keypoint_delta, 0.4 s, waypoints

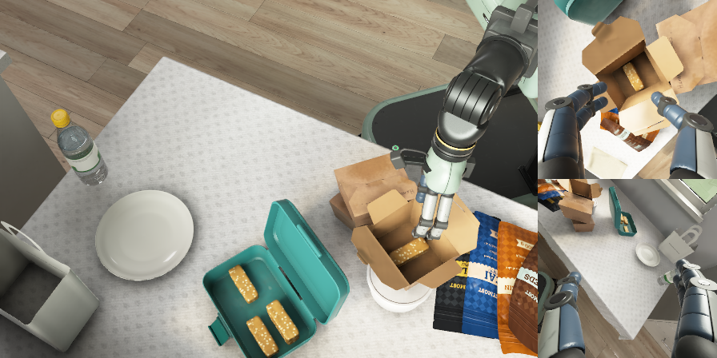R -142 810 931, -1 57 -82, -86 -42 -27, 126, tips 0 -75 146, 12 74 147, -12 74 147. L 190 930 468, -16 96 -23, 9 25 96, 61, tips 0 42 146, 12 -35 147, -12 -35 147. Camera 1134, -6 86 50, 100 7 0

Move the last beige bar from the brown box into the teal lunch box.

R500500500 L494508501511499484511502506t500492500i500502500m500502500
